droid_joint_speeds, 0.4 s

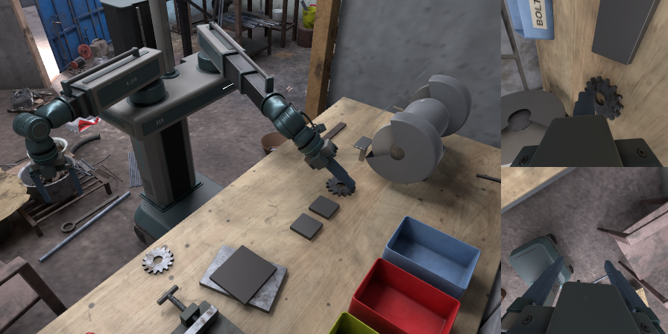R joints 78 8 8 0 -90 -47, 134 -578 840, 0 0 -100, -51 -86 0, 80. L joints -28 127 138 -41 -60 -30, 806 -81 923, 71 26 -65, -61 -22 -76, 0. Torso joints 589. Camera 1057 -807 1568, -50 59 -63, 77 64 0

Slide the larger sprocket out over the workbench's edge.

[0.00, 0.000, 0.000, 0.00, 0.00, 0.00, 0.00, -0.16, -0.054, -0.054, -0.07, -0.10, 0.14, 1.00, 0.000]
